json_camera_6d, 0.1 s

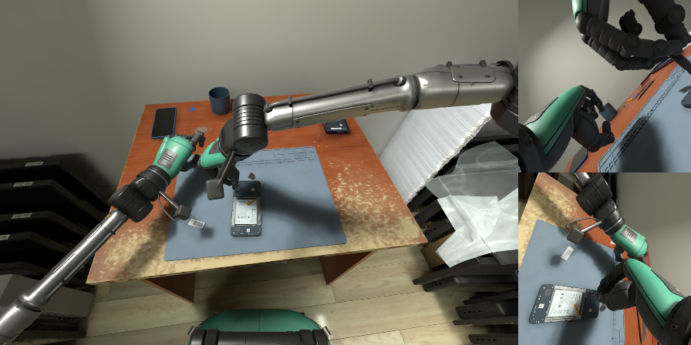R -68 18 502, 23 50 83, -90 -21 38, 0, tips 15 36 125, 21 47 122, 4 52 123, -9 33 67, -19 34 62. L -161 -62 593, 24 -21 95, -37 88 29, 11, tips 17 -29 106, 18 -65 108, 7 -44 74, -10 -40 66, -21 -39 60. Base. Head 0 44. Camera 1258, 0 -60 -80
{"right": {"position": [-0.068, 0.018, 0.502], "rotation": [-0.366, 0.838, -0.404, -0.902, -0.212, 0.377], "gripper": 0.000, "thumb": [0.015, 0.036, 0.125], "index": [0.021, 0.047, 0.122], "middle": [0.004, 0.052, 0.123], "ring": [-0.009, 0.033, 0.067], "little": [-0.019, 0.034, 0.062]}, "left": {"position": [-0.161, -0.062, 0.593], "rotation": [0.897, 0.420, -0.138, -0.370, 0.884, 0.286], "gripper": 0.011, "thumb": [0.017, -0.029, 0.106], "index": [0.018, -0.065, 0.108], "middle": [0.007, -0.044, 0.074], "ring": [-0.010, -0.040, 0.066], "little": [-0.021, -0.039, 0.060]}, "base": [0.000, 0.000, 0.000], "head": [0.003, 0.766]}

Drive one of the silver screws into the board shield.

{"right": {"position": [-0.068, 0.019, 0.502], "rotation": [-0.367, 0.838, -0.404, -0.901, -0.213, 0.377], "gripper": 0.000, "thumb": [0.015, 0.041, 0.123], "index": [0.021, 0.046, 0.121], "middle": [0.004, 0.050, 0.122], "ring": [-0.009, 0.032, 0.068], "little": [-0.019, 0.033, 0.063]}, "left": {"position": [-0.161, -0.062, 0.593], "rotation": [0.897, 0.420, -0.138, -0.370, 0.884, 0.286], "gripper": 0.011, "thumb": [0.017, -0.028, 0.106], "index": [0.018, -0.065, 0.108], "middle": [0.007, -0.044, 0.074], "ring": [-0.010, -0.040, 0.066], "little": [-0.021, -0.039, 0.060]}, "base": [0.000, 0.000, 0.000], "head": [0.004, 0.766]}
